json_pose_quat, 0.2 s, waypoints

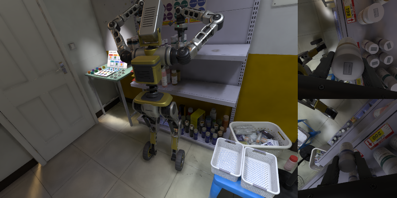R 340 -135 1201, 0 0 -100, 66 75 0, 32. L 399 205 1294, 16 4 -99, 83 -54 11, 56. Base. Camera -868 -440 1448, 73 43 -53, 41 -90 -15
{"right": {"position": [0.340, -0.135, 1.201], "rotation": [0.002, 0.352, 0.936, 0.000], "gripper": 0.032}, "left": {"position": [0.399, 0.205, 1.294], "rotation": [0.021, 0.875, 0.477, 0.078], "gripper": 0.056}, "base": [0.000, 0.000, 0.000]}

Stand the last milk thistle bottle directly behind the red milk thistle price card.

{"right": {"gripper": 0.022}, "left": {"position": [0.439, 0.250, 1.304], "rotation": [0.029, 0.874, 0.471, 0.118], "gripper": 0.046}}
